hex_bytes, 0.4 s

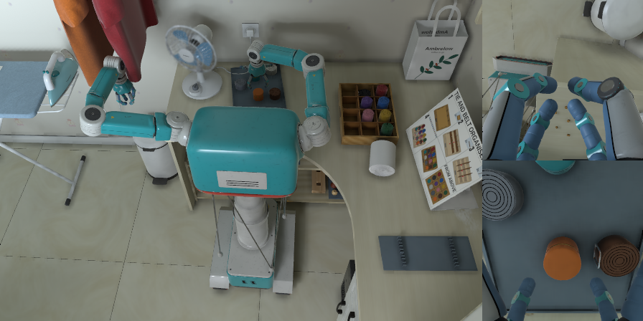R -23 1529 1573, -1 99 13, 74 9 -66, 126, tips 0 -105 99, 104 0 100, 0 53 123, -53 0 123. L -607 1422 1375, -1 100 -1, -73 0 68, 20, tips 0 17 123, 17 0 123, 0 -17 123, -17 0 123. Base. Camera 1621, -6 81 58, 100 7 0

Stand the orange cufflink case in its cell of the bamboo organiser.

7E581892F800800800000800800800800800800800800800800800800800800800800800800D7F800800800800800800800800800800800800800800800
